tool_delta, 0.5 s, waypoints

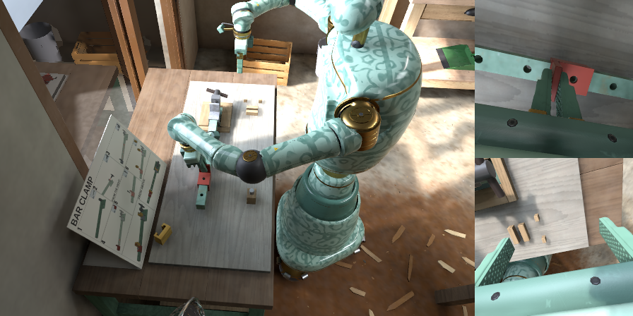R 19 974 1273, -1 100 0, 9 0 100, 110. L -112 1065 796, 26 96 -2, -8 0 -100, 8. Base. Camera 1171, 0 79 62, 100 0 0

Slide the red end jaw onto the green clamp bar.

R499500500500500500500 L501498500500500500517 B500500500
